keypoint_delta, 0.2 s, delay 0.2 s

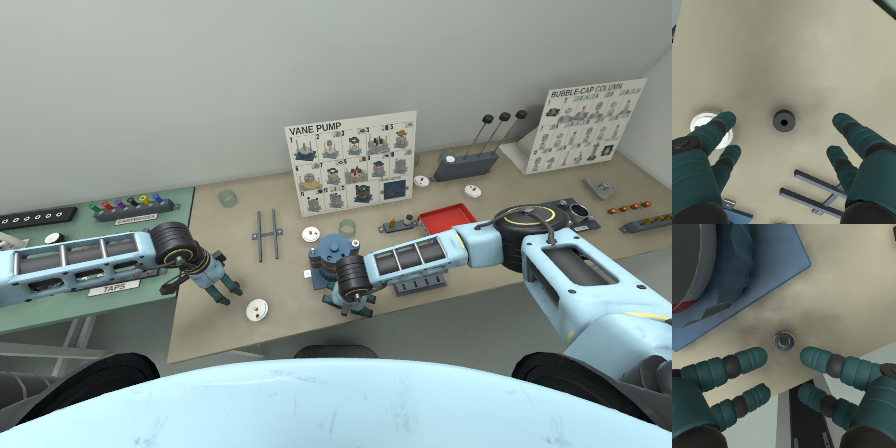R 35 651 154, 0 100 0, 95 0 -31, 24, tips 19 -20 109, 19 20 109, -19 20 109, -19 -20 109. L -307 599 198, 0 100 0, -66 0 75, 89, tips 18 53 131, 19 -52 131, -19 -52 131, -19 52 132. Base. Head 0 57. Camera 1448, 0 84 54, 100 0 0

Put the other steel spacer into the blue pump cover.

R501519500498500500498500500t500500500i500500500m500500500r500500500 L500500500500500500500500500i500500500m500500500r500500500 B500500500 E500500
